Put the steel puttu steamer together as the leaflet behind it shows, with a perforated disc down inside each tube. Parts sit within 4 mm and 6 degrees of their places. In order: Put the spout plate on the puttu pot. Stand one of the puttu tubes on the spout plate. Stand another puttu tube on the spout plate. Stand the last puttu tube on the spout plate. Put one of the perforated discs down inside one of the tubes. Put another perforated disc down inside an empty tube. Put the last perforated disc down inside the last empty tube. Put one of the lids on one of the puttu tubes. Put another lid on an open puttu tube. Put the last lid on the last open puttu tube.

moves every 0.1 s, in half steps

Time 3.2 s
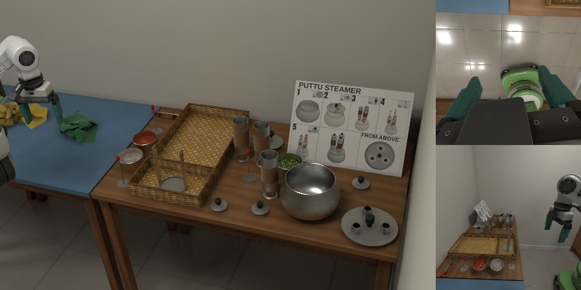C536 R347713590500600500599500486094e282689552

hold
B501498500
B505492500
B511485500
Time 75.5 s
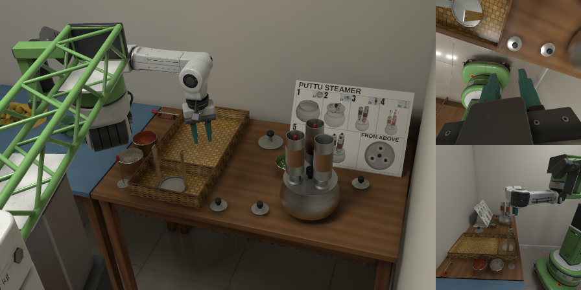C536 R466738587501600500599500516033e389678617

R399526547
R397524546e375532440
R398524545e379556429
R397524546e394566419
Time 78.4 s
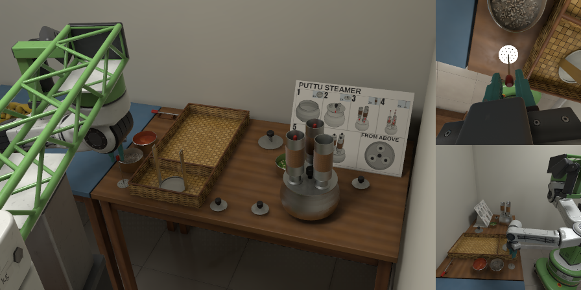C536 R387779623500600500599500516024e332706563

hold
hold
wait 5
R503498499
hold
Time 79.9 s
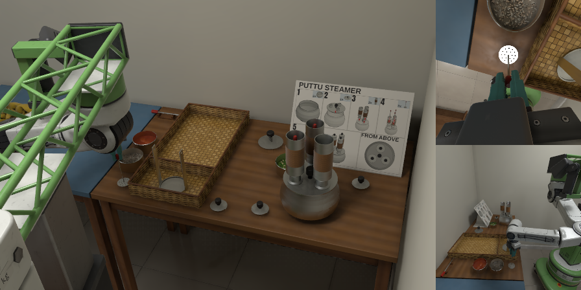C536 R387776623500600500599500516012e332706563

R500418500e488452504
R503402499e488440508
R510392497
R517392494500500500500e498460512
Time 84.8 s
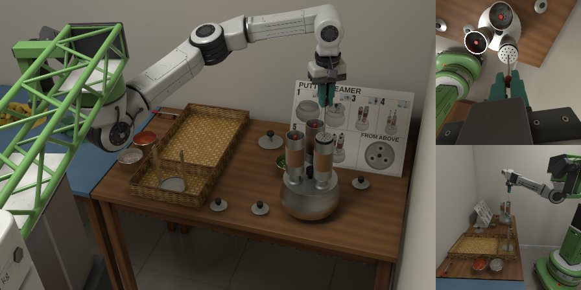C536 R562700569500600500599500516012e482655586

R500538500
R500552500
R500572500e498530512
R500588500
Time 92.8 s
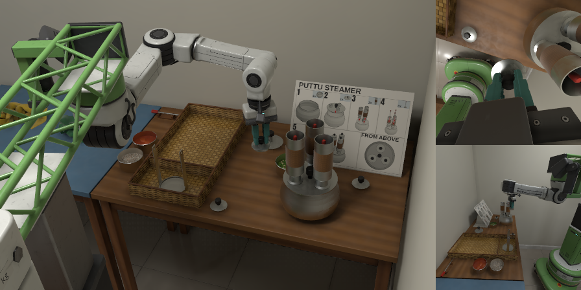C536 R516733577500600500599500516021e443667615

R566414500
R584434500
R592462501
R585486500
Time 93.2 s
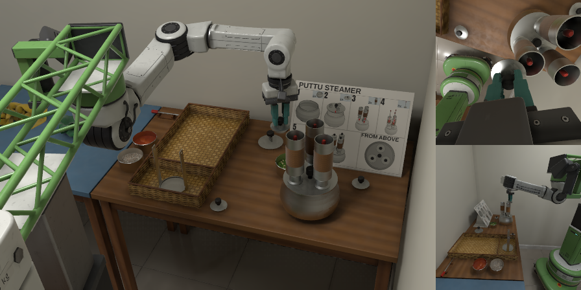C536 R532718577499600499599501516021e456661608

R562508500e549504473
R534520500
R513516501
hold
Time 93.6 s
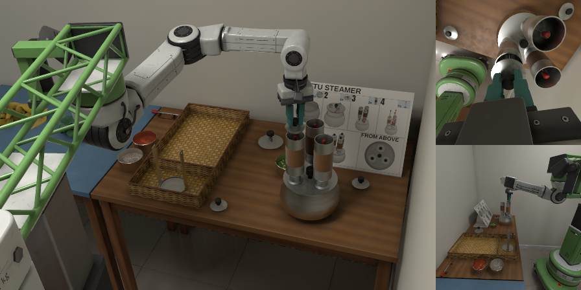C536 R541721577500600500599500516021e463663605

R500500500
hold
hold
R500510500
R501520503
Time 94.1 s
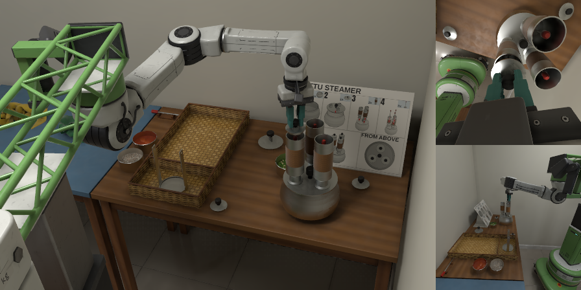C536 R541722577500600500599500516021e463663605

R501526503
R500524500
R499522497
R500518500
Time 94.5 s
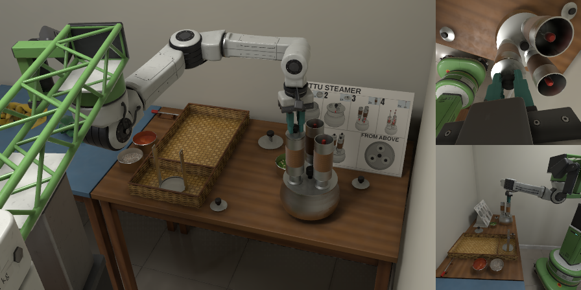C536 R541727577500600500599500516021e464666605

R500510500
hold
hold
R500500500500500500513
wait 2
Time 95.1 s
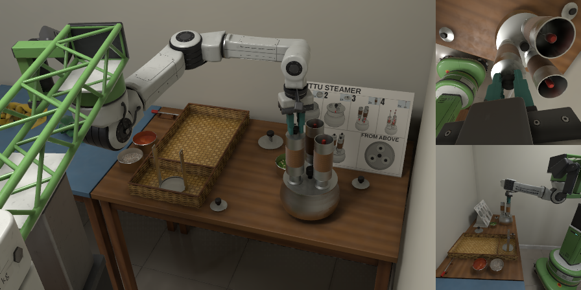C536 R541728577500600500599500516021e464667605

hold
hold
R500498500
hold
R500496500
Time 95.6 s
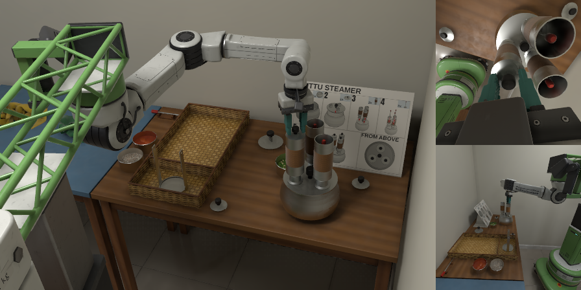C536 R541728577500600500599500516034e464667605

R498488499
R498478499
R496462500
R489444500e489466500
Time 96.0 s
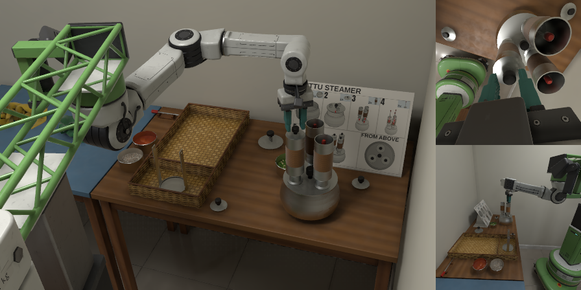C536 R541724577500600500599500516034e463665605

R465452502500500500508e468464511
R433480507
R412514512
R404538511
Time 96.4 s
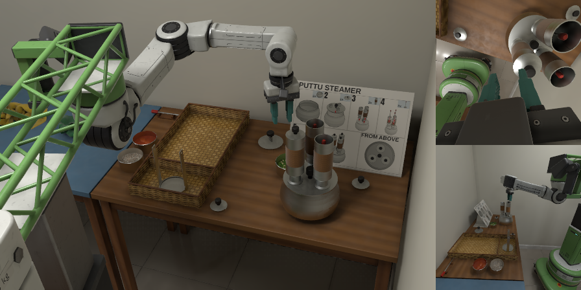C536 R529719579500600500599500516035e452661610

R403552508e418516535
R405558509
R407560510
R408566510
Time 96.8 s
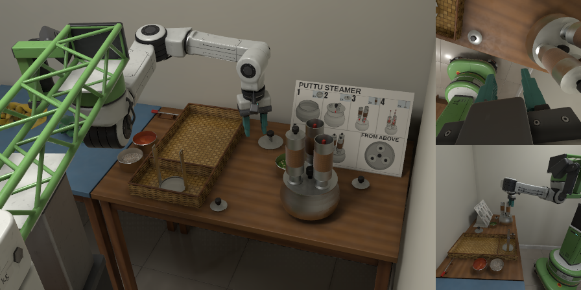C536 R511729580500600500599500516042e435666617

R413570510e423532518
R417574509e427532513
R424580508e430538510
R431586506e440548505
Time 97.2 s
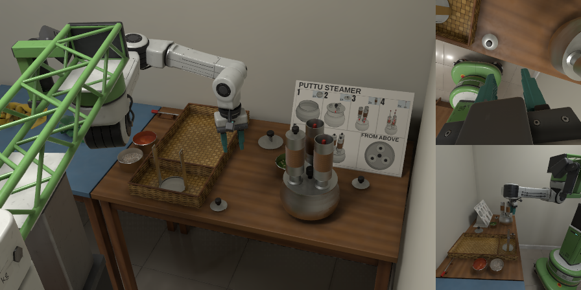C536 R493744582500600500599500516042e419673620

R440592505e447550504
R448596506e458554499
R457604505e472558496
R467606502e481558495
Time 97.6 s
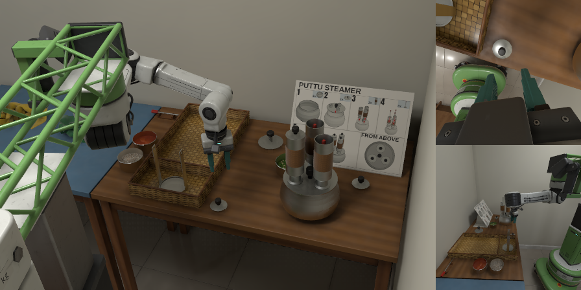C536 R480768584500600500599500516042e410685620

R478602502
R487592501
R494576500
R497552501e504530495
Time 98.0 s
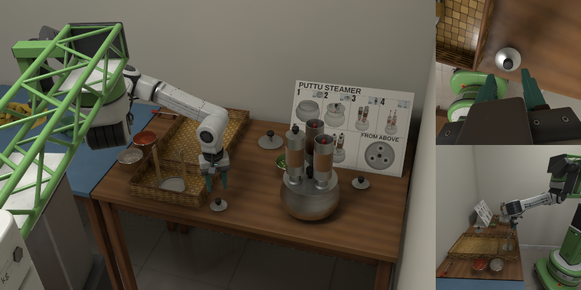C536 R476787584500600500599500516042e408698618

R500530500
hold
hold
hold
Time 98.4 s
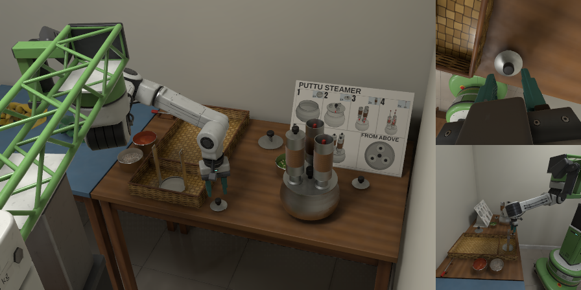C536 R476791584500600500599500516042e409700618

hold
R500516500
R500532500
R500542500
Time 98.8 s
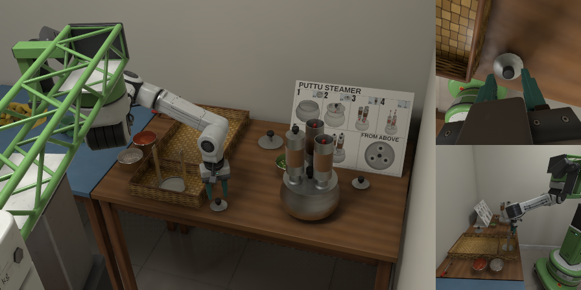C536 R476796584500600500599500516042e409702617

R499542497500500500460
R498536499e507518494
R501524498
hold
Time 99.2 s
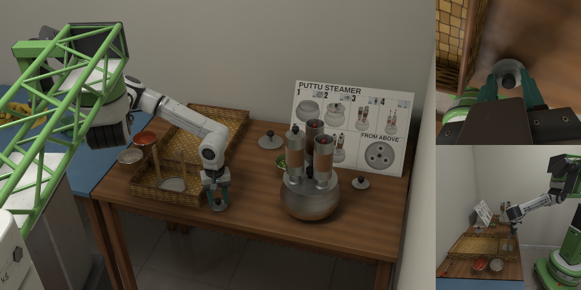C536 R476803584500600500599500516035e410706616

R500504500
hold
hold
hold
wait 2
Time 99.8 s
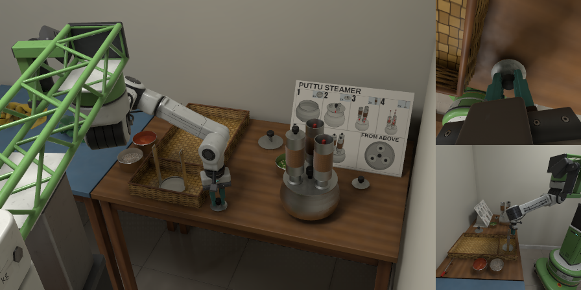C536 R476803584500600500599500516021e410707616

R500474500
R500446500
R506416502e494446515
R511398504e501434515
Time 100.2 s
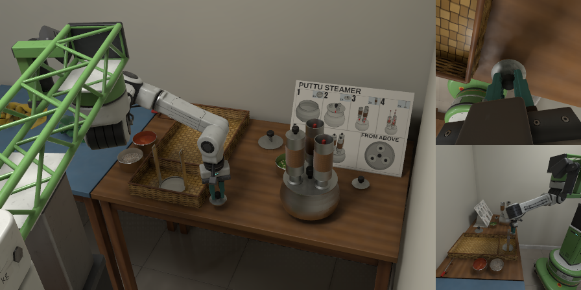C536 R477793584500600500599500516021e409701618

R519390507e506432513
R525392512e509436510
R540398517e521440508
R551404524e533444504
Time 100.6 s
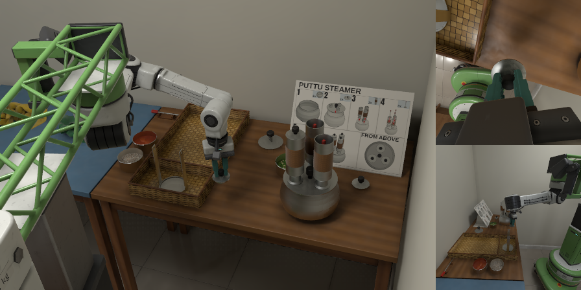C536 R482770587500600500599500516021e411687620

R564414529e539450504
R573422534
R582430533
R585432530
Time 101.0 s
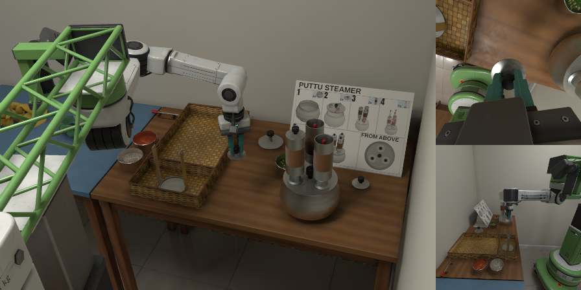C536 R495755592500600500599500516021e421678620

R587436524e567470491
R588434521e576466486
R591434513e580468481
R590436506e577474478
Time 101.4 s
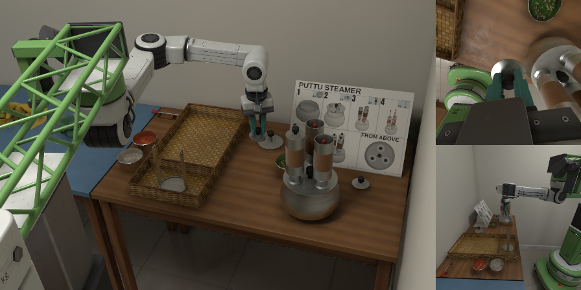C536 R516739598499600500599501516021e437672617

R591434498e579472472
R590434494e581472467
R592434488e581470460
R591436485
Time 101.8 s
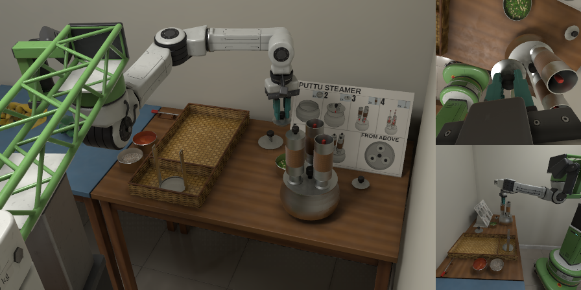C536 R535725597500600500599500516021e454666610

R591440481
R586452477
R574478479
R560506484
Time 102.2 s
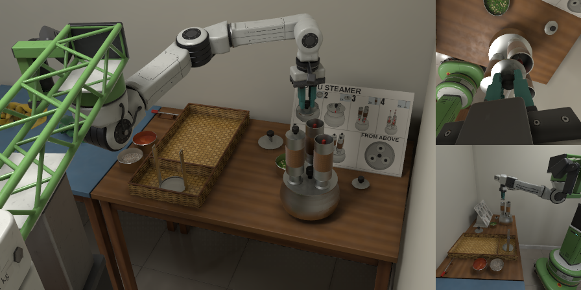C536 R553716592500600500599500516021e471663599

R535524492
R514528497
R502520501
hold
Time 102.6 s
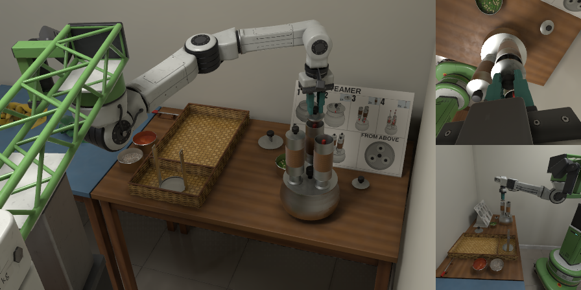C536 R558721591500600500599500516021e476666596

hold
hold
R500510500e500498500
R500520500
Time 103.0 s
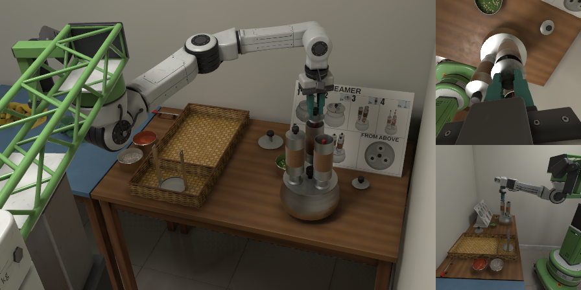C536 R558722591500600500599500516021e476666596

R500526500
R500524500
R500522500
R500518500
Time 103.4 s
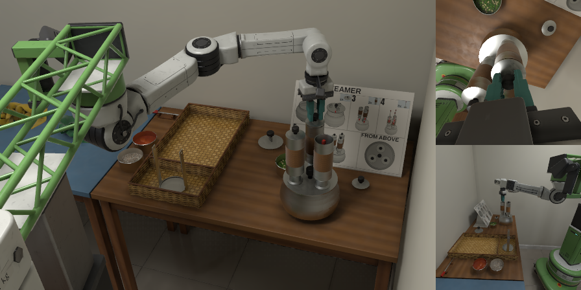C536 R558727591500600500599500516021e476669596

R500510500
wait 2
R500500500500500500513
R500498500
hold
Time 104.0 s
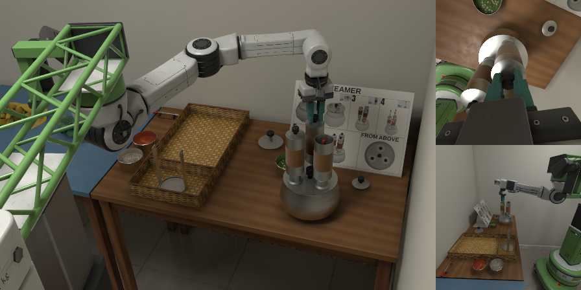C536 R558728591500600500599500516021e476670596

R501494498
R501482498
R498468499500500500508
R491444496
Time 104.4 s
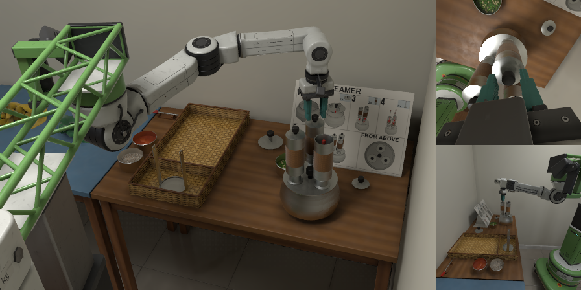C536 R558724591500600500599500516042e476668596

R478426491e477456509
R450432481e456452526
R423454471e433460541
R412476467
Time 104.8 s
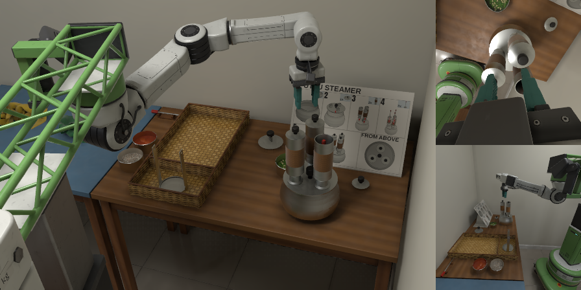C536 R548712588500600500599500516042e467659601

R418492467
R437500474
R459500484
R479500492
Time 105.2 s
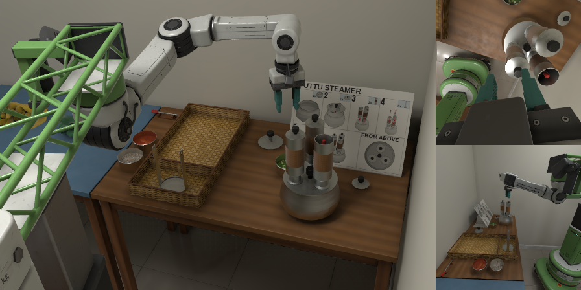C536 R535711582500600500599500516042e456657607

hold
hold
hold
B501497500
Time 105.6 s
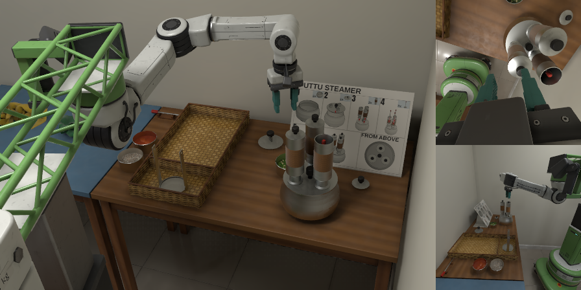C536 R534711582500600500599500516042e456658608

B503488500
B507476500
B511465499
B514455499
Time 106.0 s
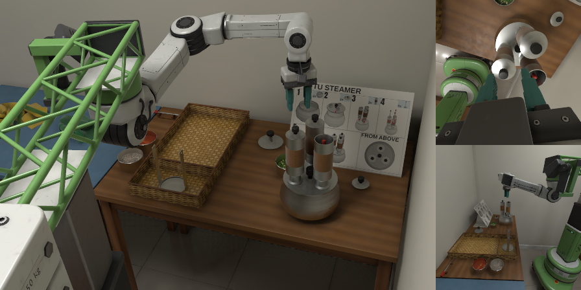C536 R547711584500600500599500516042e466658609

B516448500
B517443500
B517441499
B517442499
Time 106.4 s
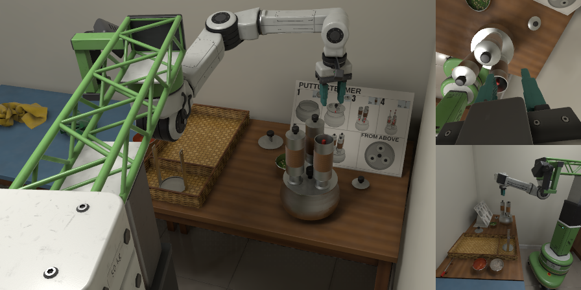C536 R570711588500600500599500516042e492658613

B516446499
B514452500
B512461500
B509472500
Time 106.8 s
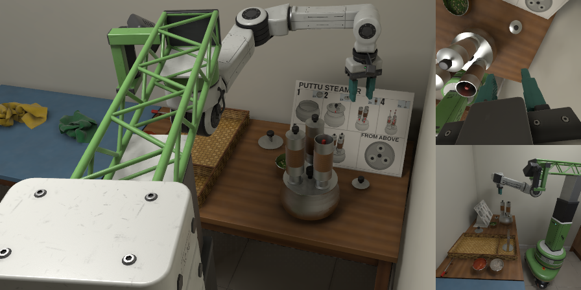C536 R594711591500600500599500516042e514658617

B505484499
hold
hold
hold
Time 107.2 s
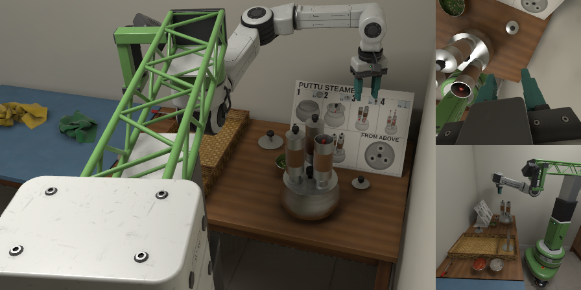C536 R596711592500600500599500516042e518658617

hold
hold
hold
R502526505
R507554511
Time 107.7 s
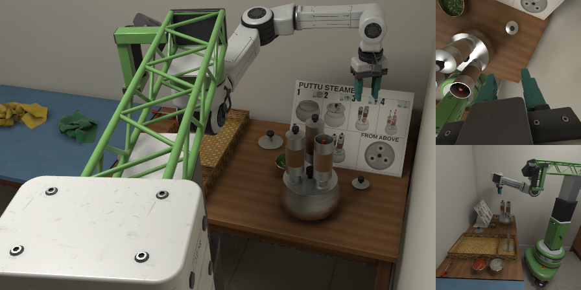C536 R596712592500600500599500516042e518659618

R508584518
R509600521e506552507
R511612521e507556505
R512612519e506558502
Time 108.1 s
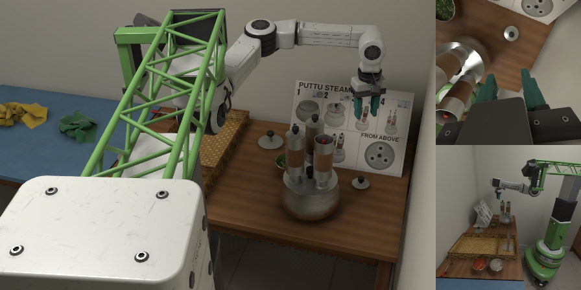C536 R598733596500600500599500516042e519670619

R508614518e507566503
R506612517e507564498
R508612514e511562493
R507616511e512568490
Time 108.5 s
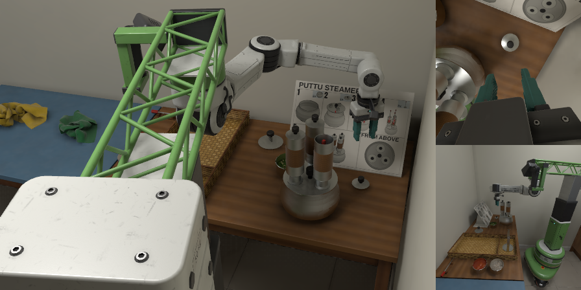C536 R600757600499600500599501516042e521683618

R507612511e511562487
R503612510
R502604505
R501590503
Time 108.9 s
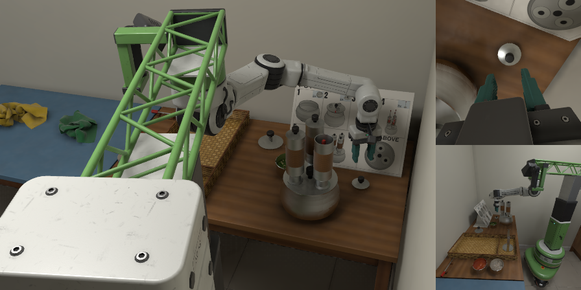C536 R601781601499600500599501516042e524697615

R500566500
R500544500
R500520500
R500506500
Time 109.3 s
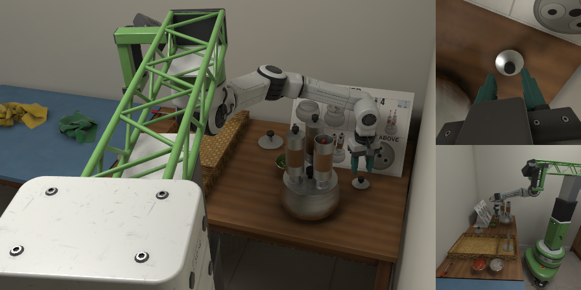C536 R601791602500600500599500516042e525704613

Re502492501
hold
hold
hold
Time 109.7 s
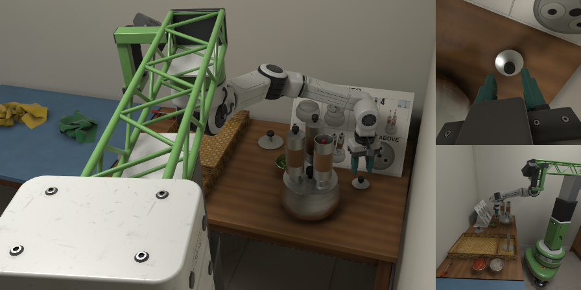C536 R601791602500600500599500516042e525703613

R500514500
R502532501
R502544501
R502542501500500500460
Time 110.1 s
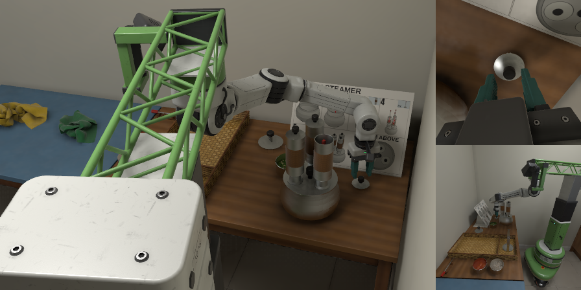C536 R601797602500600500599500516042e526707611

R500534500
R501524498
R500512500
hold
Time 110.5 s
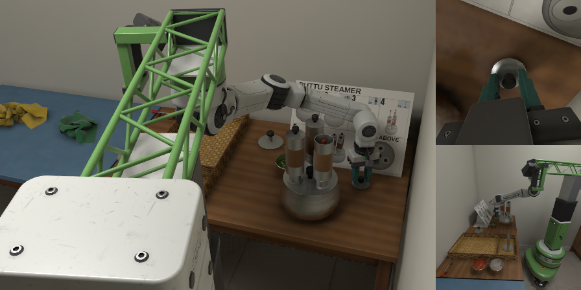C536 R602803602500600500599500516029e527710609

hold
hold
hold
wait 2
R500472500
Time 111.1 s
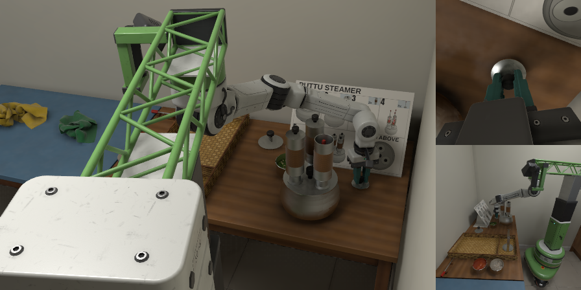C536 R602803602500600500599500516021e526710609

R500444500e495462519
R502414501e493444525
R501396498e490438526
R500386500e486436525
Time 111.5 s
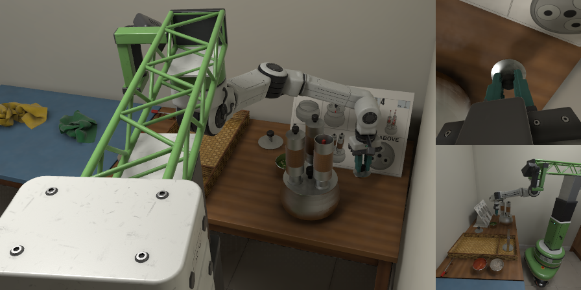C536 R602790602500600500599500516021e525700614

R498386499e488436521
R495386496e487436519
R490386492e487432517
R484388486
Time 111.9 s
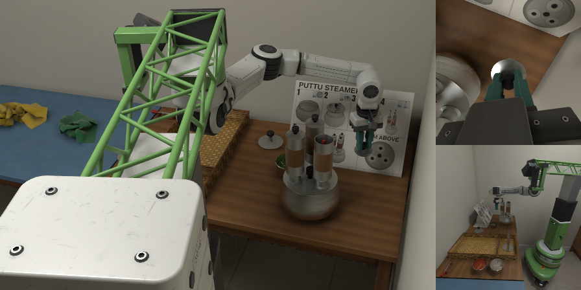C536 R601762601500600500599500516021e522686618

R478390479
R467396473
R458402465e467436513
R448408457
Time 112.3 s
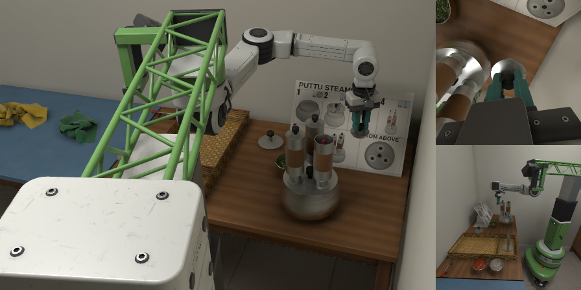C536 R594740596500600500599500516021e516673621

R441416452
R435426446
R428436441
R424444435e461456507
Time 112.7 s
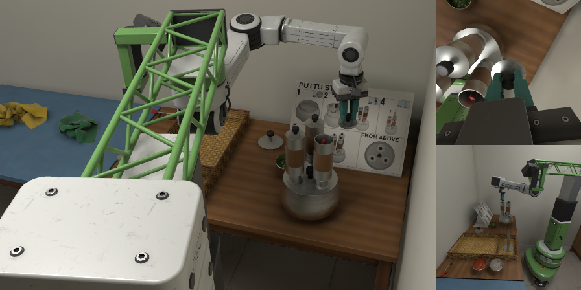C536 R580724584500600500599500516021e508663623

R422454435e464462506
R425472438e471470502
R433492445
R456508462
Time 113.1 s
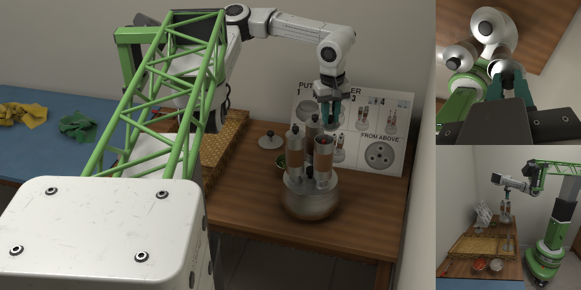C536 R565718572500600500599500516021e501657624

R480520480
R494518493
hold
hold
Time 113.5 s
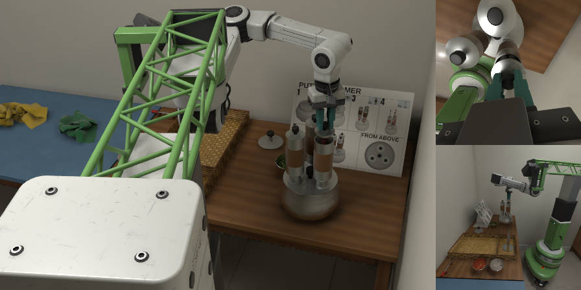C536 R562721569500600500599500516021e501658625

hold
R501510498
R499520497
R499526497
